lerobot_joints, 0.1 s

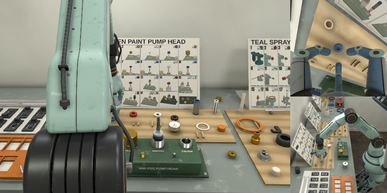R joints -5 34 95 -2 44 96, 514 49 39, 0 -1 -100, 1 -100 1, 44, tips 0 -30 133, 26 15 133, -26 15 133. Torso joints 280. Base. Camera -276 -92 501, 89 2 -45, 2 -100 0
{"j1.pos": -5.5, "j2.pos": 33.8, "j3.pos": 95.2, "j4.pos": -1.7, "j5.pos": 43.7, "j6.pos": 96.1, "grip.pos": 31, "thumb_x.pos": 0.0, "thumb_y.pos": -30.0, "thumb_z.pos": 132.9, "index_x.pos": 25.7, "index_y.pos": 14.9, "index_z.pos": 132.9, "middle_x.pos": -26.0, "middle_y.pos": 14.9, "middle_z.pos": 133.0, "t1.pos": 279.9, "forward.pos": 0.0, "left.pos": 0.0, "turn_left.pos": 0.0}

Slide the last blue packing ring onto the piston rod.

{"j1.pos": -5.5, "j2.pos": 34.9, "j3.pos": 95.1, "j4.pos": -1.5, "j5.pos": 42.1, "j6.pos": 96.1, "grip.pos": 31, "thumb_x.pos": 0.0, "thumb_y.pos": -29.6, "thumb_z.pos": 132.7, "index_x.pos": 26.3, "index_y.pos": 14.4, "index_z.pos": 132.8, "middle_x.pos": -26.6, "middle_y.pos": 14.8, "middle_z.pos": 132.9, "t1.pos": 280.0, "forward.pos": 0.0, "left.pos": 0.0, "turn_left.pos": 0.0}
